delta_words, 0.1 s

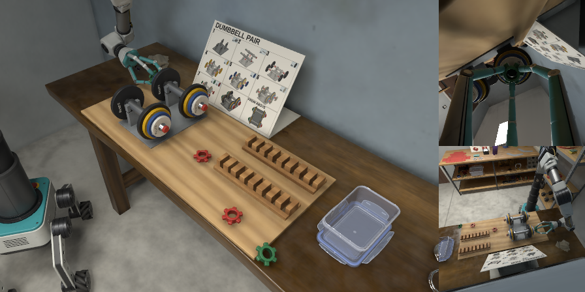R -256 701 1206, 70 13 -70, 45 -84 29, 35, tips 0 -25 200, 21 11 198, -19 12 198. Base. Camera 797, 0 66 75, 100 0 0

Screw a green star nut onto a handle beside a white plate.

R right 2 near 2 tipaway 27 cw 5 tipright 27 close 14t500513496i482494495m513489496 B500500500
